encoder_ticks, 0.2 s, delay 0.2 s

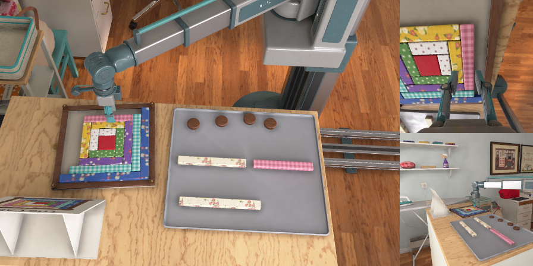R joints -36 90 151 151 0 -89 31, 666 450 56, 0 1 -100, 9 -100 0, 37. Torso joints 660. Camera 373 1256 1220, -1 -54 -84, -100 -3 3
1637,3067,151,151,2049,1033,2399,37,660

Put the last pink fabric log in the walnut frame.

1555,3076,118,118,2049,1019,2493,37,660
